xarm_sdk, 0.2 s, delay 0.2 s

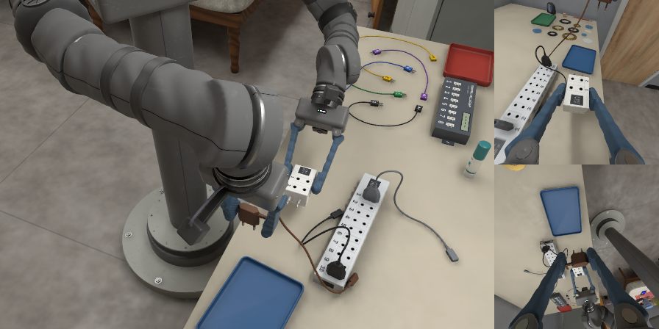R 672 -133 224, -20 20 -96, -83 -55 7, 44. L 565 45 93, 53 -66 -53, -78 -62 0, 44. Camera 1015 -341 762, -59 35 -73, 50 86 0
right.set_servo_cartesian([671.5, -133.5, 223.9, 176.1, 16.0, -57.8])
right.set_gripper_position(300)
left.set_servo_cartesian([565.5, 45.4, 93.2, -179.8, -58.0, -51.8])
left.set_gripper_position(302)

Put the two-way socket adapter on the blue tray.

right.set_servo_cartesian([667.7, -124.7, 222.5, 176.1, 16.0, -57.8])
right.set_gripper_position(235)
left.set_servo_cartesian([611.8, -37.1, 132.7, -179.9, -57.9, -54.8])
left.set_gripper_position(234)
